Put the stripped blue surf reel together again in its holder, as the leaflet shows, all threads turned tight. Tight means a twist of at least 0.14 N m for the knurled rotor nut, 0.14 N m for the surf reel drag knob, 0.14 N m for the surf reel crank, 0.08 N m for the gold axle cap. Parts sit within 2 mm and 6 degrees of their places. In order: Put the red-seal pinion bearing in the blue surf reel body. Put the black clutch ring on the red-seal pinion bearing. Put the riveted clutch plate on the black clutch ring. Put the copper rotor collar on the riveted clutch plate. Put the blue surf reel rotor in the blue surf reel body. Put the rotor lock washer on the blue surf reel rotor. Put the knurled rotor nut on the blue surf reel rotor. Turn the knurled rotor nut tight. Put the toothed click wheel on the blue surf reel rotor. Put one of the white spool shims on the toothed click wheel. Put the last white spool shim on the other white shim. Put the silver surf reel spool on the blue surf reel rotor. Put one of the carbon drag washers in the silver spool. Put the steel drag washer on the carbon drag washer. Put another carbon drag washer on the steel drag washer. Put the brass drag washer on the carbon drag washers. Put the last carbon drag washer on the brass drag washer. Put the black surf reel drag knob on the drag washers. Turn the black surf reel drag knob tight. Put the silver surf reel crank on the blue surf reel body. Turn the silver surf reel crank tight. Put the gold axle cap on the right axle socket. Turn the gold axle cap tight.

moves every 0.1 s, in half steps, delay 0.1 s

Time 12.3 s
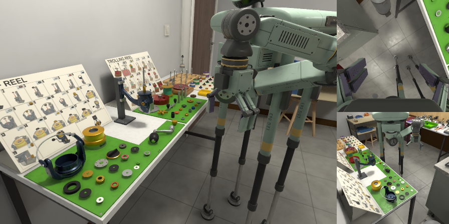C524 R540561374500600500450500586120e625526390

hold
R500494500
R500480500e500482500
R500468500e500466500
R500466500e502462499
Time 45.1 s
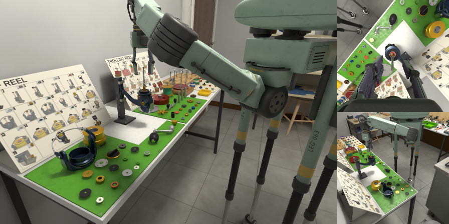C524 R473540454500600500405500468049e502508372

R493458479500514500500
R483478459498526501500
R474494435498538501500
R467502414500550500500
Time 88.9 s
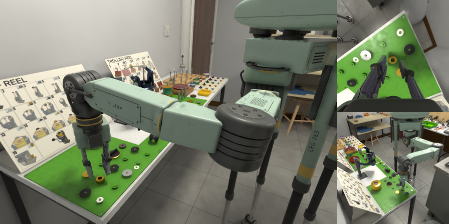C524 R449595362500600500414500448032e530543322

hold
R501514502
R501528502
R500532500
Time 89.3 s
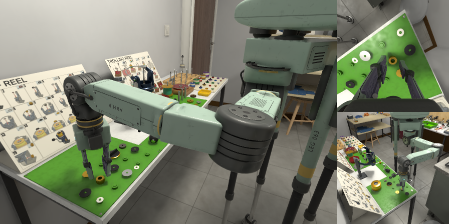C524 R449597363500600500414500448032e530544322

R500526500
R500514500
R500504500
hold
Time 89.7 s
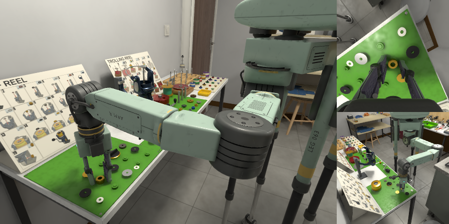C524 R449601363500600500414500448032e530546322

R500500500500500500486
hold
hold
hold
hold
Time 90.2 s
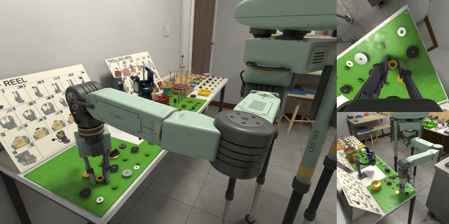C524 R449601363500600500414500448023e530546322

hold
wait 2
R500488500
R500472500
R502446504500498500500
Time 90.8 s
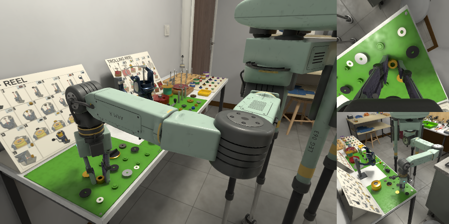C524 R449601363500600500414500448023e530546322

R503428512
R511424534500496500500
R521426559500494500500
R527428573500494500500
